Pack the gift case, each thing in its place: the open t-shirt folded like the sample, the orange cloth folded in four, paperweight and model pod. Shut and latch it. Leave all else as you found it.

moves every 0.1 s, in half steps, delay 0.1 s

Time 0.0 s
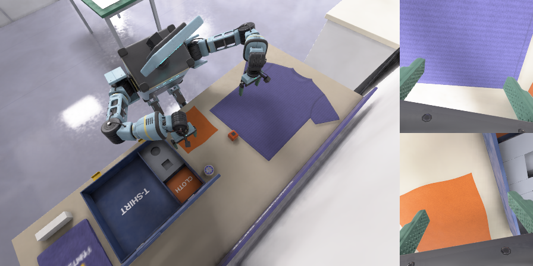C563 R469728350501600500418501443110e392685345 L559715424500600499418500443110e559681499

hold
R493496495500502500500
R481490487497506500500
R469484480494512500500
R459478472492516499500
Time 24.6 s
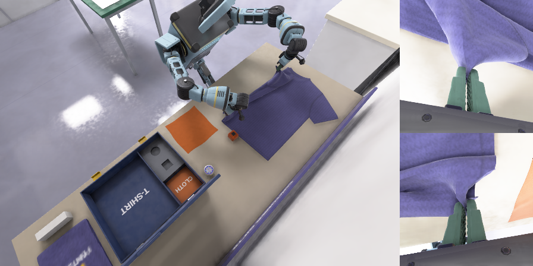C563 R526748412469589533427500432004e468695413 L616733483484597517427500432005e612687550

R486490515 L470466532505500503500e503474524
R486492515 L471466531504500505500e500464527
R488492513 L473468529505500506500e499470523
R489492512 L474472525
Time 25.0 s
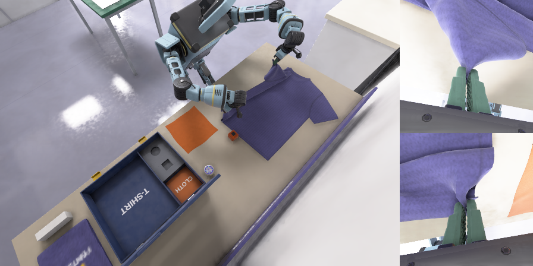C563 R523746416469589533427500432004e465694412 L610726490481596520427500432005e612681556

R491492508 L480476520504500505500
R492496507 L485482516
L492492509
hold
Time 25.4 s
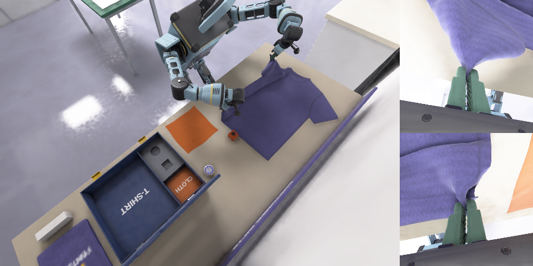C563 R521745417469589533427500432004e463694412 L605721494479595522427500432005e612679558

L500500500
R500500500
hold
hold
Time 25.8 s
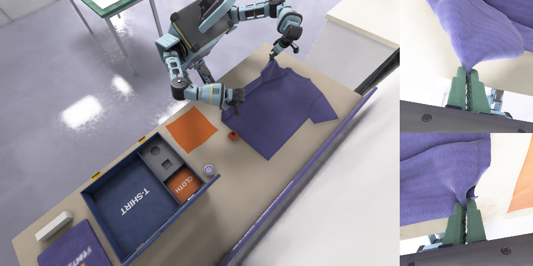C563 R521745417469589533427500432004e463694412 L605721494479595522427500432005e612679558

hold
hold
hold
hold
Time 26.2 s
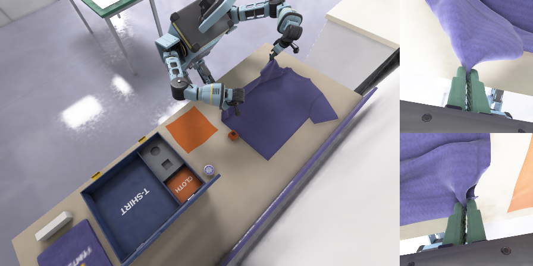C563 R521745417469589533427500432004e463694412 L605721494479595522427500432005e612679558

hold
hold
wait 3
R505502496 L508512491
R508506491 L517524483
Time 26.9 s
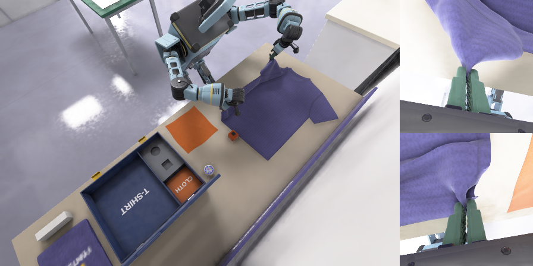C563 R522745417469589533427500432004e463694412 L606722493479595522427500432005e612680558

R512510487 L523532475499500498500
R512512484 L527536471
R514512482499500498500 L529540469497500497500
R515512484 L529540469
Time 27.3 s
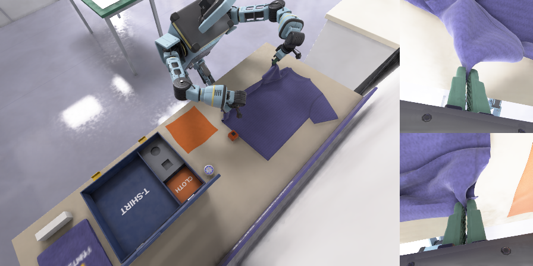C563 R525748414469589533427500432004e466695413 L612730487480596521427500431005e612684552

R514510485 L529538469
R512510484 L529540469497502497500
R514510482 L529540469
R515512484 L527538471497500497500
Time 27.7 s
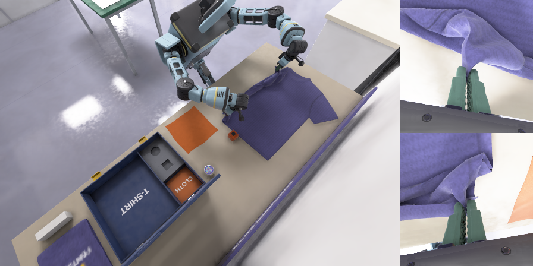C563 R528750410469589533427500432004e471697414 L618738481481596520427500432005e610689544

R515512484 L526538469
R512512484 L527538471e480516462
R514510482 L529540469497500497500
R515510484 L528538468
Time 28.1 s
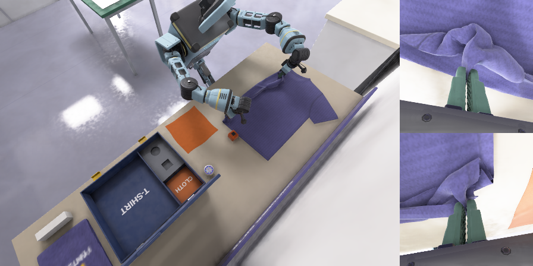C563 R531752406469589533427500432004e476699416 L625748473483597519427500432005e606693536

R512510487 L524536473
R509508489500500500509 L521528479497500497509
R506506492497500497500 L514516485493500492500
R506506495492500494505 L509508492488500489507
